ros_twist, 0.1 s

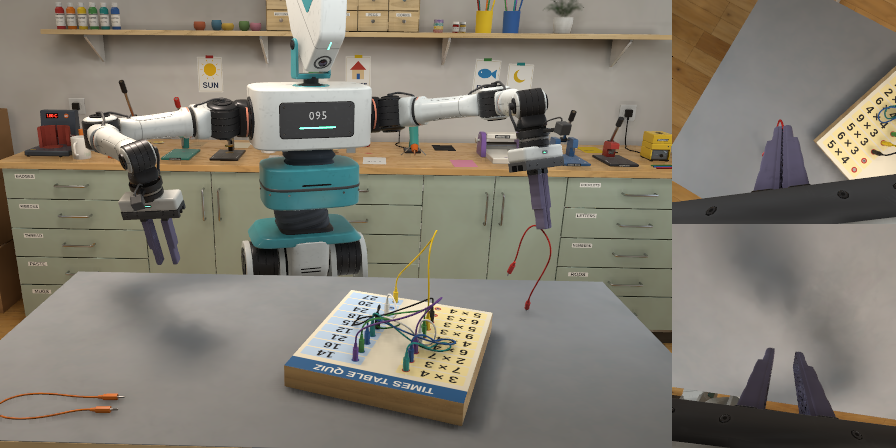R 359 -407 151, -21 16 -96, -36 -93 -8, 27. L 635 384 260, 28 7 -96, 35 -94 3, 1. Base. Camera 1744 -385 660, -92 25 -30, 26 97 1

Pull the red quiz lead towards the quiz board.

right_twist: {linear: {x: 0.000, y: 0.000, z: 0.000}, angular: {x: 0.00, y: 0.00, z: 0.00}}
right_gripper: {position: 0.027}
left_twist: {linear: {x: -0.029, y: 0.003, z: 0.056}, angular: {x: -0.02, y: 0.07, z: -0.02}}
left_gripper: {position: 0.000}
cmd_vel: {linear: {x: 0.000, y: 0.000}, angular: {z: 0.00}}
